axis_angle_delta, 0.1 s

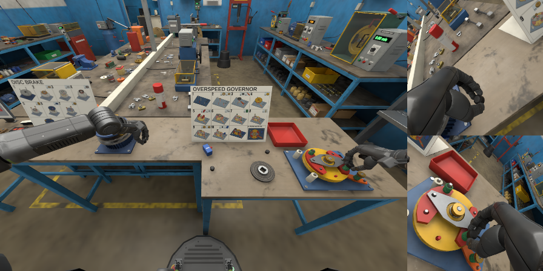R 377 -603 102, 5 -6 -100, 100 0 5, 12, tips 15 31 124, 24 58 125, 6 59 125, -10 42 56, -22 42 51. L 512 284 109, 0 -1 -100, -99 13 0, 13, tips 16 -30 125, 24 -58 126, 6 -58 125, -10 -43 56, -22 -42 51. Base. Head 0 45. Camera 72 -1 578, 71 0 -71, 0 -100 0

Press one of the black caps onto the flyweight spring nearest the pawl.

right position: 0.1 0.0 0.5; rotation: 0.32 0.94 0.14 0.3; gripper: 0.0; thumb: 0.1 1.4 -0.4; index: -0.2 -0.7 -0.2; middle: 0.0 -0.5 -0.2; ring: 0.0 0.0 0.0; little: 0.0 0.0 0.0
left position: 0.1 -0.1 0.0; gripper: 0.0; thumb: 0.3 -1.5 -0.4; index: -0.2 1.1 -0.4; middle: 0.0 0.5 -0.2; ring: 0.0 0.0 0.0; little: 0.0 0.0 0.1
base: 0.0 0.0 0.0
